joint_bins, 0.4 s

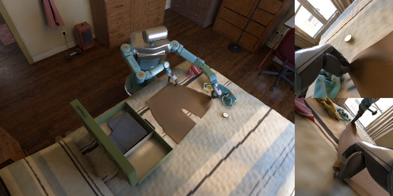R joints 95 -12 -93 105 31 -87 76, 422 198 18, 6 5 -100, 77 63 8, 64, tips 15 7 125, 21 86 125, 4 86 125. L joints 78 53 -33 74 36 -80 41, 702 522 60, 0 0 -100, -80 -61 0, 0, tips 16 -29 124, 21 -45 124, 7 -44 124. Torso joints 44. Base. Camera 1597 -440 1409, -58 19 -79, 22 97 7

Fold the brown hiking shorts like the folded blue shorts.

128 128 129 128 128 128 128 113 129 132 128 128 121 128 128 121 128 128 128 128 128 128 128 128 0 128 128 128 128 128 128 128 128 128 128 128 128 128
